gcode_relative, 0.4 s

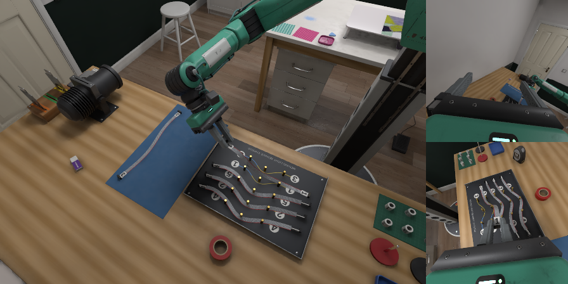R 533 -395 161, 3 67 -74, 100 -6 -1, 16. L 630 99 494, 53 -84 -9, -83 -54 12, 110. Camera 876 -192 710, -47 -34 -81, -57 82 -2

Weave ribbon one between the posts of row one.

T1 G91 G1 X38.0 Y5.6 Z-19.1 A0.1 B-0.3 C1.0 S0.0
T2 G91 G1 X0.0 Y0.4 Z0.0
